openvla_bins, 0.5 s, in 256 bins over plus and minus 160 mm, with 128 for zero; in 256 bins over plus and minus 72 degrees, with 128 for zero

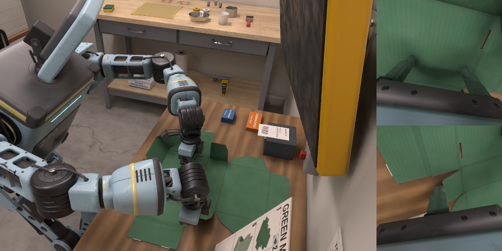R 16 267 902, 2 64 77, 27 -74 61, 0. L 4 143 1126, -2 80 60, 30 -57 77, 100. Base. Camera 803, 3 -80 -60

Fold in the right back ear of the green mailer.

136 101 148 135 134 122 1 128 128 128 128 128 128 232 128 128 128
